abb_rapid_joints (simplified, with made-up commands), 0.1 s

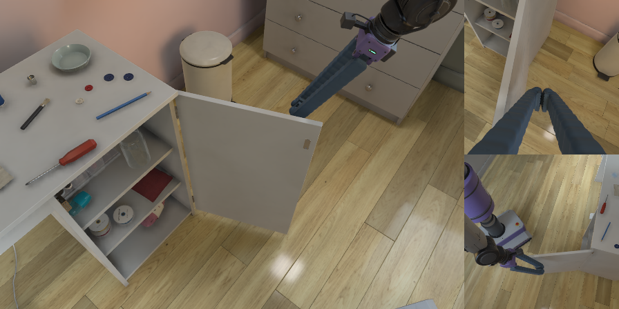R joints 93 52 113 91 20 30, 129 -733 711, 32 -26 -91, -53 -85 5, 0. Torso joints 160. Camera 481 -132 1439, -14 -56 -82, -97 25 0
MoveAbsJ [93.0,52.2,113.4,90.9,19.5,29.7], v10, fine, tool0;
g_MoveTo 0.0;
Set_torso [160.2];

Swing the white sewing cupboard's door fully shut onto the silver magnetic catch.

MoveAbsJ [92.8,52.4,113.7,92.9,19.4,27.8], v80, fine, tool0;
